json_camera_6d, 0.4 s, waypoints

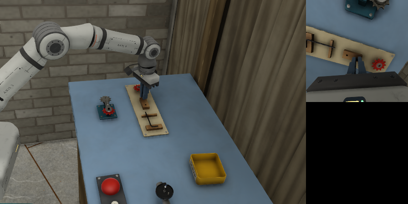R -38 -28 1440, -10 78 61, -63 -53 57, 6. Camera 910, 11 -78 -61
{"arm": {"position": [-0.038, -0.028, 1.440], "rotation": [-0.772, 0.325, -0.546, -0.626, -0.531, 0.570], "gripper": 0.006}}

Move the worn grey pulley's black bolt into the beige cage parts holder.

{"arm": {"position": [-0.038, -0.024, 1.443], "rotation": [-0.772, 0.325, -0.546, -0.626, -0.531, 0.571], "gripper": 0.000}}
